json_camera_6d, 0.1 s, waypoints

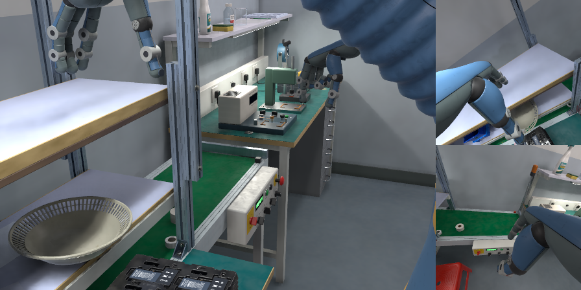R 329 -160 1505, -20 97 12, -68 -23 70, 54, tips 27 16 198, 27 122 200, 11 70 120, -18 65 107. L -204 -161 879, 1 93 36, 92 13 -37, 154, tips 26 17 196, 37 -167 198, 7 -168 200, -22 -169 194. Camera 1509, -2 -94 -35
{"right": {"position": [0.329, -0.160, 1.505], "rotation": [-0.705, -0.059, -0.707, -0.680, -0.227, 0.697], "gripper": 0.054, "thumb": [0.027, 0.016, 0.198], "index": [0.027, 0.122, 0.200], "middle": [0.011, 0.070, 0.120], "ring": [-0.018, 0.065, 0.107]}, "left": {"position": [-0.204, -0.161, 0.879], "rotation": [0.392, -0.333, 0.857, 0.920, 0.131, -0.370], "gripper": 0.154, "thumb": [0.026, 0.017, 0.196], "index": [0.037, -0.167, 0.198], "middle": [0.007, -0.168, 0.200], "ring": [-0.022, -0.169, 0.194]}}

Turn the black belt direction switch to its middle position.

{"right": {"position": [0.315, -0.089, 1.533], "rotation": [-0.782, -0.208, -0.588, -0.544, -0.233, 0.806], "gripper": 0.041, "thumb": [0.027, 0.029, 0.198], "index": [0.027, 0.119, 0.200], "middle": [0.011, 0.070, 0.120], "ring": [-0.018, 0.065, 0.107]}, "left": {"position": [-0.225, -0.170, 0.809], "rotation": [0.389, -0.328, 0.861, 0.921, 0.117, -0.372], "gripper": 0.154, "thumb": [0.026, 0.017, 0.196], "index": [0.037, -0.167, 0.198], "middle": [0.007, -0.168, 0.200], "ring": [-0.022, -0.169, 0.194]}}
